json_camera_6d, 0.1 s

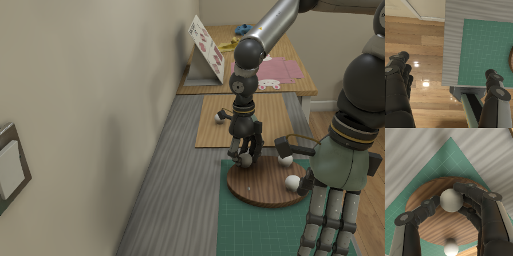R 150 89 1057, 7 89 45, 69 -37 62, 36, tips 0 -23 144, 23 16 145, 0 30 147, -23 20 145. L 187 141 569, -19 86 48, 11 -47 88, 126, tips 0 76 145, 23 -74 147, 0 -74 147, -23 -74 147. Base. Camera 617, -7 -89 -45
{"right": {"position": [0.150, 0.089, 1.057], "rotation": [-0.719, -0.272, 0.640, 0.692, -0.366, 0.622], "gripper": 0.036, "thumb": [0.000, -0.023, 0.144], "index": [0.023, 0.016, 0.145], "middle": [0.000, 0.030, 0.147], "ring": [-0.023, 0.020, 0.145]}, "left": {"position": [0.187, 0.141, 0.569], "rotation": [-0.976, -0.218, 0.001, 0.105, -0.468, 0.878], "gripper": 0.126, "thumb": [0.000, 0.076, 0.145], "index": [0.023, -0.074, 0.147], "middle": [0.000, -0.074, 0.147], "ring": [-0.023, -0.074, 0.147]}, "base": [0.000, 0.000, 0.000]}

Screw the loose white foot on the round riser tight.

{"right": {"position": [0.149, 0.088, 1.059], "rotation": [-0.276, -0.416, 0.866, 0.959, -0.176, 0.221], "gripper": 0.021, "thumb": [0.000, -0.008, 0.139], "index": [0.023, 0.017, 0.145], "middle": [0.000, 0.014, 0.143], "ring": [-0.023, 0.015, 0.144]}, "left": {"position": [0.187, 0.141, 0.569], "rotation": [-0.976, -0.218, 0.001, 0.105, -0.467, 0.878], "gripper": 0.126, "thumb": [0.000, 0.076, 0.145], "index": [0.023, -0.074, 0.147], "middle": [0.000, -0.074, 0.147], "ring": [-0.023, -0.074, 0.147]}, "base": [0.000, 0.000, 0.000]}
